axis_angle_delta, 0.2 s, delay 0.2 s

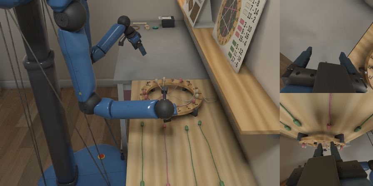R 433 -197 841, 19 74 -64, -98 7 -20, 28. L 388 403 904, 42 20 -89, 37 -93 -3, 94. Base. Camera 215 -1175 1578, 9 84 -53, 99 -12 -2

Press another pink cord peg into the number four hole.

right position: -0.6 -0.9 -2.2; rotation: 0.42 0.85 -0.33 13.2
left position: 0.0 0.0 0.0
base: 0.0 0.0 0.0
